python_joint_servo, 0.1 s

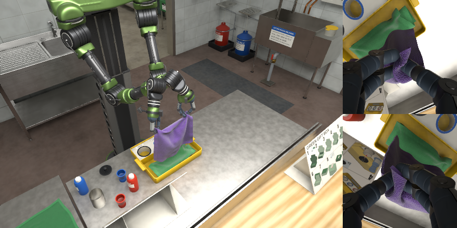R joints -19 31 95 -39 -105 -129, 625 -101 344, 0 0 -100, -65 76 0, 0, tips 0 -12 146, 12 3 147, -12 5 148. L joints -19 31 95 -39 -106 -129, 624 102 345, 0 1 -100, 64 77 1, 0, tips 0 8 145, 12 -9 146, -12 -8 146. Torso joints 816. Base. Camera 1405 -543 1216, -62 43 -65, 59 80 -3
right.servo_j([-0.339, 0.544, 1.662, -0.675, -1.841, -2.243])
right.gripper.move(0.000)
right.move_thumb(0.000, -0.012, 0.146)
right.move_index(0.012, 0.003, 0.147)
right.move_middle(-0.012, 0.005, 0.148)
left.servo_j([-0.339, 0.542, 1.666, -0.684, -1.846, -2.245])
left.gripper.move(0.000)
left.move_thumb(0.000, 0.008, 0.145)
left.move_index(0.012, -0.009, 0.146)
left.move_middle(-0.012, -0.008, 0.146)
torso.move(0.816)
base.move(0.000, 0.000, 0.000)

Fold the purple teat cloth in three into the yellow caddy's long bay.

right.servo_j([-0.339, 0.544, 1.662, -0.677, -1.842, -2.243])
right.move_thumb(0.000, 0.004, 0.138)
right.move_index(0.012, -0.011, 0.140)
right.move_middle(-0.012, -0.011, 0.140)
left.servo_j([-0.339, 0.542, 1.667, -0.684, -1.845, -2.246])
left.move_thumb(0.000, -0.007, 0.137)
left.move_index(0.012, 0.002, 0.141)
left.move_middle(-0.012, 0.003, 0.142)
